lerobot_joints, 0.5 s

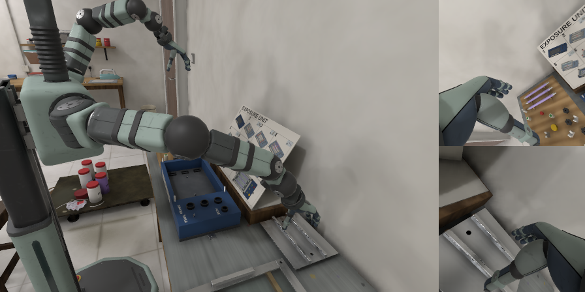R joints 104 61 39 61 23 -8 -61, 567 -558 871, 0 -1 -100, 97 -26 0, 81, tips 13 -10 103, 18 89 104, 3 90 105, -11 90 102. L joints 153 19 63 88 73 -25 -23, 508 110 1266, 0 0 -100, -100 0 0, 81, tips 13 10 103, 18 -89 104, 3 -89 105, -11 -90 102. Torso joints 751. Base. Camera 33 -839 1376, 55 73 -42, 81 -59 4
{"right_j1.pos": 104.0, "right_j2.pos": 60.6, "right_j3.pos": 38.9, "right_j4.pos": 61.2, "right_j5.pos": 22.6, "right_j6.pos": -7.6, "right_j7.pos": -61.0, "right_grip.pos": 100, "right_thumb_x.pos": 12.5, "right_thumb_y.pos": -10.4, "right_thumb_z.pos": 103.3, "right_index_x.pos": 17.8, "right_index_y.pos": 89.0, "right_index_z.pos": 104.3, "right_middle_x.pos": 3.3, "right_middle_y.pos": 89.6, "right_middle_z.pos": 105.3, "right_ring_x.pos": -10.5, "right_ring_y.pos": 89.9, "right_ring_z.pos": 102.2, "left_j1.pos": 153.4, "left_j2.pos": 19.1, "left_j3.pos": 63.0, "left_j4.pos": 87.9, "left_j5.pos": 73.2, "left_j6.pos": -25.4, "left_j7.pos": -23.5, "left_grip.pos": 100, "left_thumb_x.pos": 12.6, "left_thumb_y.pos": 10.3, "left_thumb_z.pos": 103.3, "left_index_x.pos": 17.7, "left_index_y.pos": -89.0, "left_index_z.pos": 104.3, "left_middle_x.pos": 3.4, "left_middle_y.pos": -89.5, "left_middle_z.pos": 105.3, "left_ring_x.pos": -10.6, "left_ring_y.pos": -90.1, "left_ring_z.pos": 102.1, "t1.pos": 751.5, "forward.pos": 0.0, "left.pos": 0.0, "turn_left.pos": 0.0}

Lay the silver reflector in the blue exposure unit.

{"right_j1.pos": 101.1, "right_j2.pos": 59.6, "right_j3.pos": 39.2, "right_j4.pos": 59.4, "right_j5.pos": 20.5, "right_j6.pos": -8.0, "right_j7.pos": -60.1, "right_grip.pos": 100, "right_thumb_x.pos": 12.5, "right_thumb_y.pos": -9.4, "right_thumb_z.pos": 103.3, "right_index_x.pos": 17.8, "right_index_y.pos": 88.0, "right_index_z.pos": 104.3, "right_middle_x.pos": 3.3, "right_middle_y.pos": 88.6, "right_middle_z.pos": 105.3, "right_ring_x.pos": -10.5, "right_ring_y.pos": 85.9, "right_ring_z.pos": 102.2, "left_j1.pos": 153.3, "left_j2.pos": 19.0, "left_j3.pos": 63.0, "left_j4.pos": 87.7, "left_j5.pos": 73.2, "left_j6.pos": -25.4, "left_j7.pos": -23.5, "left_grip.pos": 100, "left_thumb_x.pos": 12.6, "left_thumb_y.pos": 10.3, "left_thumb_z.pos": 103.3, "left_index_x.pos": 17.7, "left_index_y.pos": -89.0, "left_index_z.pos": 104.3, "left_middle_x.pos": 3.4, "left_middle_y.pos": -89.5, "left_middle_z.pos": 105.3, "left_ring_x.pos": -10.6, "left_ring_y.pos": -90.1, "left_ring_z.pos": 102.1, "t1.pos": 751.5, "forward.pos": 0.0, "left.pos": 0.1, "turn_left.pos": 0.0}
